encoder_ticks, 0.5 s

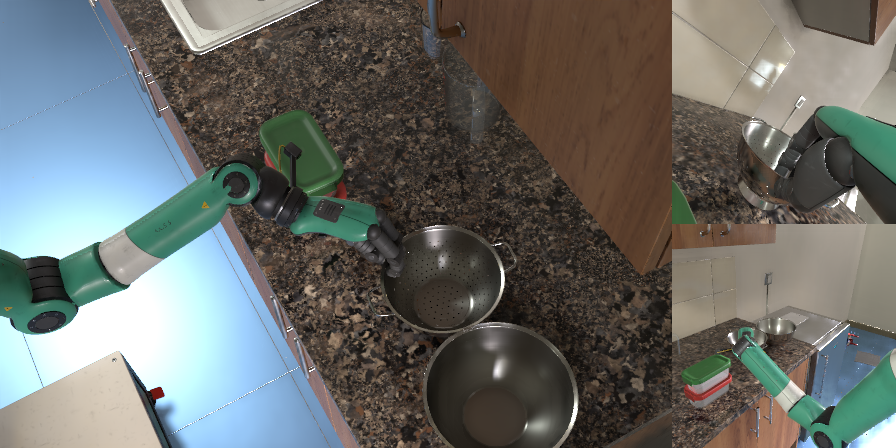R joints 6 18 95 -49 -63 49, 752 -226 94, 32 -42 -85, 51 -67 53, 0, tips 21 50 152, 29 68 154, 5 69 154. Camera 442 -855 1385, 18 48 -86, 88 -47 -8
2119,2250,3129,1486,1334,2602,0,21,50,152,29,68,154,5,69,154

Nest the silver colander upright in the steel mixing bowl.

2118,2279,3200,1531,1273,2510,0,25,78,140,29,50,147,6,59,150
